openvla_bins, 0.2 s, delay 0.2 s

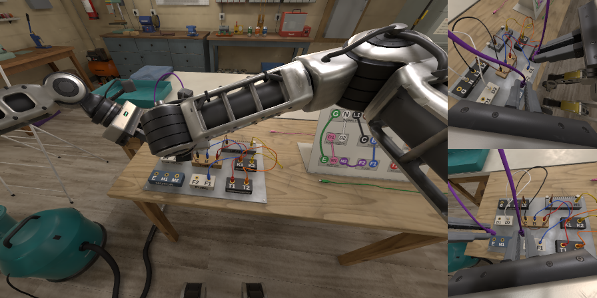R -98 -13 416, -10 6 99, 99 -10 11, 11. L -182 -22 430, 66 46 59, 14 69 -70, 11. Base. Head 0 45. Camera 1295, 0 -71 -71

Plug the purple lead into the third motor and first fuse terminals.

128 150 150 128 128 128 1 127 150 149 129 128 127 0 128 128 128 128 128
